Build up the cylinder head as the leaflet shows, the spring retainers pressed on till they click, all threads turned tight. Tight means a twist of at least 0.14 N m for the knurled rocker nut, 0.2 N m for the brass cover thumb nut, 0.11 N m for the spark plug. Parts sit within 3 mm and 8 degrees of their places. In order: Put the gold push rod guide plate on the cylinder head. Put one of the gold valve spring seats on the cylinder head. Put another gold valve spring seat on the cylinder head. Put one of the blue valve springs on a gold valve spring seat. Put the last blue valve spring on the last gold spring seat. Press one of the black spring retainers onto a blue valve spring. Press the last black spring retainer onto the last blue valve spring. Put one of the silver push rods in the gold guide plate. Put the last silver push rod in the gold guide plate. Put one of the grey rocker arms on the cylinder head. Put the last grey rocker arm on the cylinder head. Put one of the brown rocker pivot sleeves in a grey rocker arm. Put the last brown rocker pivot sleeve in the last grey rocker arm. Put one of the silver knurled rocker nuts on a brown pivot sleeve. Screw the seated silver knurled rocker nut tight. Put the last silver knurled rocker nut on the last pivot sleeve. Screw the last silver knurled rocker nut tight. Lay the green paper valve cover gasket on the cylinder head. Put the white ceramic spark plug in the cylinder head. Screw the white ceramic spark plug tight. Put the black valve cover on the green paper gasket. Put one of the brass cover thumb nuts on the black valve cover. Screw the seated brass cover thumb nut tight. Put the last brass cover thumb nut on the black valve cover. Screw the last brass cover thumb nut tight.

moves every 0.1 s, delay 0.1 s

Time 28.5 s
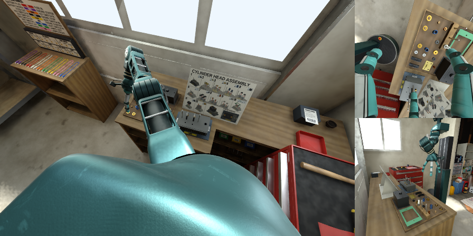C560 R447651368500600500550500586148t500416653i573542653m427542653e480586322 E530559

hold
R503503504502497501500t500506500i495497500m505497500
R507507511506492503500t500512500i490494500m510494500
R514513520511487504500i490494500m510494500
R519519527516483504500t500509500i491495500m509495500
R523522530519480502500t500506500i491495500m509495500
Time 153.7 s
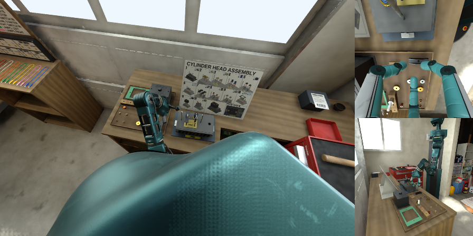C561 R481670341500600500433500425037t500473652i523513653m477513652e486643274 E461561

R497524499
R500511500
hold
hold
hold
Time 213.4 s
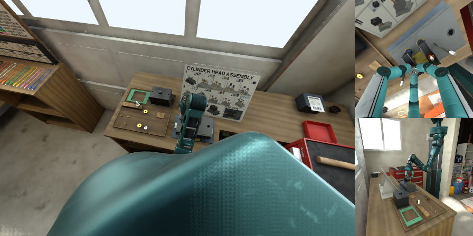C562 R517664340500600500518500402013t500485651i513507652m487508652e504644272 E461561

R499500499500516500500i467481472
hold
hold
Rt500520489i474486481m527485481
Rt500507497i490495495m510494495
Rt500499500i501500500m500500501
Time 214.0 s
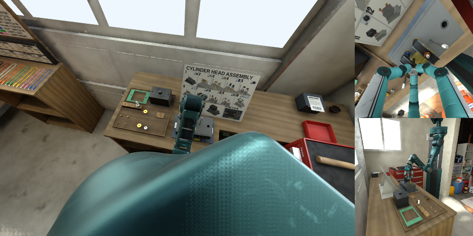C562 R517664340500600500500500400013t500485651i511507651m486508652e502645271 E461561

Rt500499500m499500500
R498500499t500498500i501501500m499501500
Rt500498499i501500499m498501499
Rt500497499i501501499m497501499
hold
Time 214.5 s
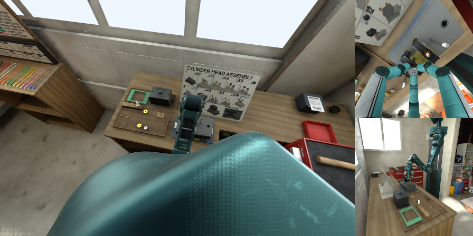C562 R517664340500600500500500400020t500482651i515508652m484510652e503645271 E461561

Rt500499500
Rt500501500
R500498500
R500488500500498499500
R499478500501494499500
R496476502503485499500i501501500
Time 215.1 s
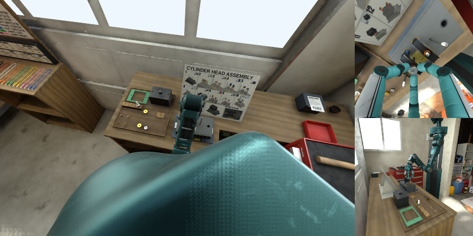C562 R517662340500600500501500400022t500481651i515509652m482511652e503644272 E461561

R492480502504477499500t500499501i503502501
R488485503507472497500t500498501
R484490504510469496500
R479494504512465495500t500498501
R476497505514462493500
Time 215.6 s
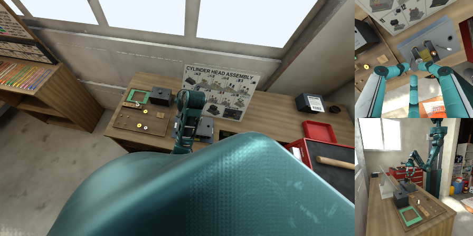C562 R513653341503600509536508407025t500480652i518510652m482511652e504643274 E461561

R474501506516460490500
R473504506517459489500
R474506506517459487500
R474507505517460485500
R475509504518461483500
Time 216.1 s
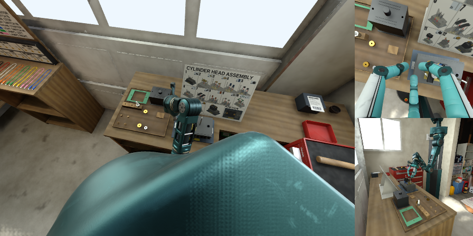C562 R499653345502591541592514464026t500478653i518510652m482511652e501646267 E461561

R476511504518461481500
R477512504517462478500
R479513503517463476500
R481513502517464474500
R482514500516465472500
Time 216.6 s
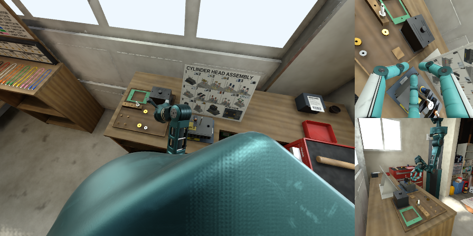C562 R486658348495574567592478531026t500478653i518510652m482511652e497648260 E461561

R483514500515466470500
R484515499514467468500
R485515498513468466500
R485515497512469465500
R486515496510469464500
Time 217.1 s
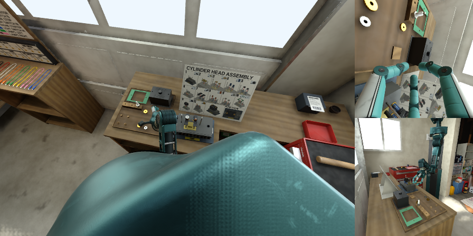C562 R477666348486559579534427560026t500478653i518510652m482511652e494649254 E461561

R487515496508469463500
R488515496505469463500
R488514496503469463500
R488512496500469463500
R487512495497468464500
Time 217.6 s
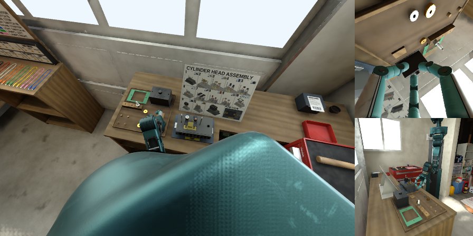C562 R470674346480560577450426545026t500478653i518510652m482511652e493649251 E461561

R486511495494467465500
R486510495492465467500
R486509496490464469500
R486509495487463471500
R486508496485462474500
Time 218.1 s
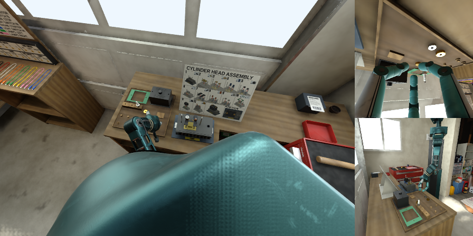C562 R463680343481581556403477500026t500478653i518510652m482511652e488648256 E461561

R486508496484460476500
R486508496483459479500
R487507496482459481500
R488505497483460485500
R490504497485463489500
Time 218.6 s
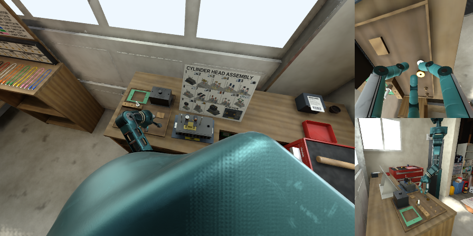C562 R456685340492598518424506435026t500478653i518510652m482511652e482646264 E461561

R494503498490471493500
R497502499495480497500
R499501499498490499500
R500500499499496500500
R500500500
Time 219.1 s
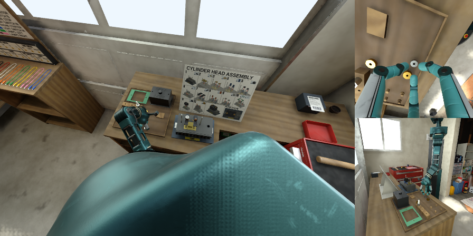C562 R453686338500600500461500408026t500478653i518510652m482511652e480645268 E461561

hold
hold
hold
R500509499
R500518499500501500500
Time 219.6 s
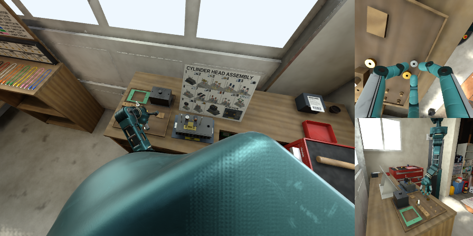C562 R453686338500600500462500407026t500478653i518510652m482511652e480645268 E461561

R500521499
R500517500
R500511500
hold
hold
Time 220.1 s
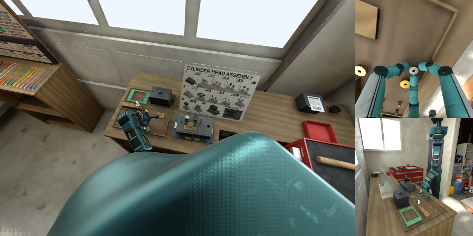C562 R453695338500600500461500408026t500478652i518510652m482511652e481645267 E461561

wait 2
Rt500505500i496498500m503498500
hold
Rt500505500i496497500
Rt500505500i495497500m504498500
Rt500505500
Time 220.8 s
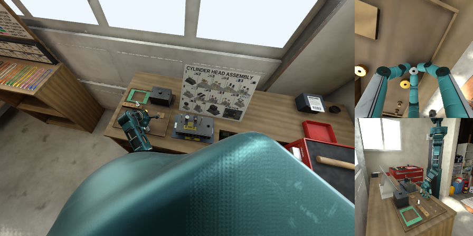C562 R453695338500600500461500408019t500483653i515509653m484509652e481645267 E461561

Rt500501499i498499499m501500500
Rt500504497i494497496m505497497
Ri494496496
R500493500t500505498
R502479500
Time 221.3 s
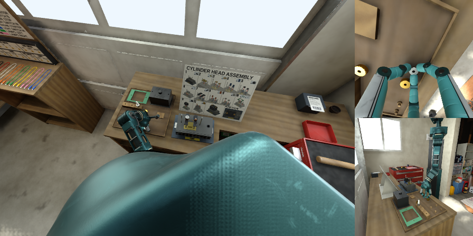C562 R453695338500600500461500408016t500484652i514508652m485509652e481645266 E461561

R512465499501501500500i495497498
R528458498500503500500
R543459498500506500500
R552463498500508500500
R556466498499509500500
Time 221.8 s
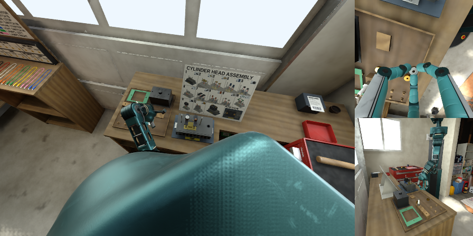C562 R466676338500600501456501410016t500484652i514508652m485509652e484645267 E461561

R555465499499509499500
R554464499499509499500
R553462500500510499500
R555467501500510499500
R560476502499509499500
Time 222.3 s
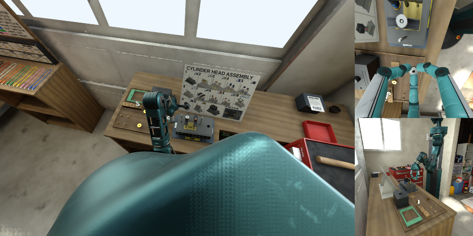C562 R495657337500600501441500419016t500484652i514508652m485509652e490644272 E461561

R563489502499508500500
R563501502500508500500
R554509501500507499500
R539511500500504499500
R523508500500502499500
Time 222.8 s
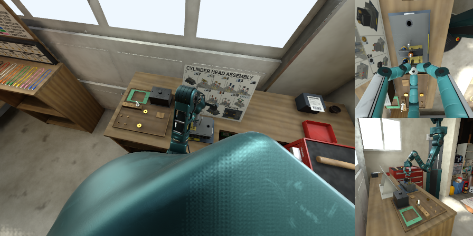C562 R525655337499600500431499428016t500484652i514508652m485509652e501642277 E461561

R509504500
hold
hold
R500500500
hold
hold
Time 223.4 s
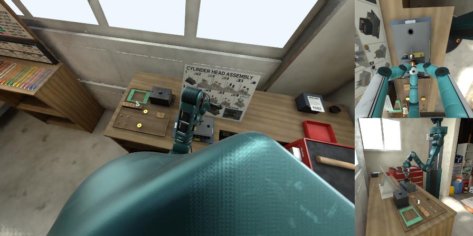C562 R529657337500600500430500428016t500484652i514508652m485509652e504642277 E461561

hold
R499506501
R499512502
R500513502
R500511501
R500506500
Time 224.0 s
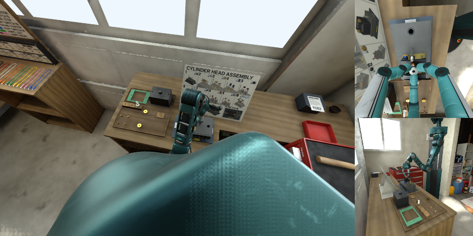C562 R529661338500600500430500428016t500484652i514508652m485509652e503643275 E461561

Rt500504498i494498497m505497497
R499501500
Ri494498497
Ri494498498m505497498
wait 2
Rt500502499i497499499m503499499
Rt500499500i500500499m500500499
Ri501500500m499500500
Rt500498500i501501500m498501500
Rt500498500i502501500m498501500
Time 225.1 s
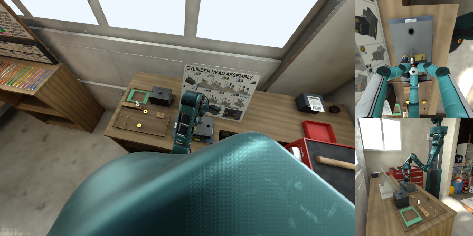C562 R529662338500600500430500428018t500483652i515508652m484509651e503643274 E461561

Rt500497500i503502500m497502500
Rm499501500
Rt500498500
R505500504i502501500m500500501
R512502513t500499500m499500501
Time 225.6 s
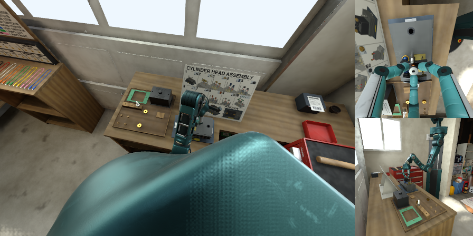C562 R529662338500600500430500428025t500479652i518510652m482510652e503644274 E461561

R504502515
R482501509
R472500493
R477501473501500500500i494496498
R500501470i491495497
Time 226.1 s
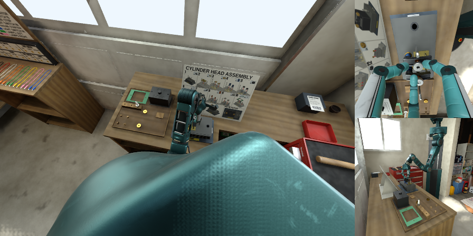C562 R524662340500600501430501428028t500479653i524514654m485509651e501643276 E461561

R523503479i496498499m493504503
R530503498t500508498i499499500
R519500522t500508497m498501500
R497499530t500502499
R476501521m508495498
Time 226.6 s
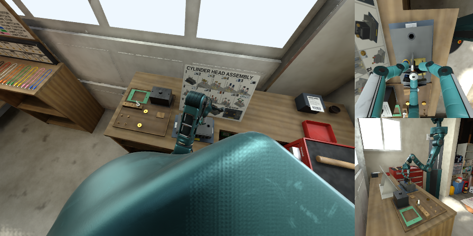C561 R532663341500600500430500428031t500479652i518511652m475514654e504644275 E461561

R470501498t500499501
R478500474m502499500
R500500468i490494496
R522503478i495497498m493504503
R529503498t500508497i499499499
